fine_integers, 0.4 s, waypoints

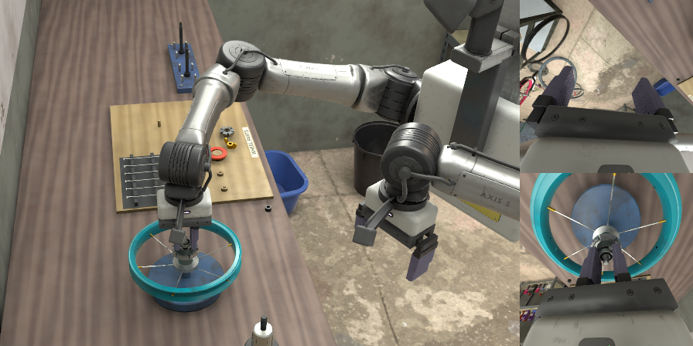R 630 -226 971, 1 0 -100, 86 -51 1, 21. L 500 136 1140, 0 0 -100, 0 -100 0, 94. Base. Camera 1157 561 1830, -54 -60 -60, -77 64 5
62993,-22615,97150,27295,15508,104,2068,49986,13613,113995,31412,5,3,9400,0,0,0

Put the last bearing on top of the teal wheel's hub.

62995,-22615,96621,27284,15486,65,3068,49974,13584,113978,31409,4,1,9400,-3,0,0
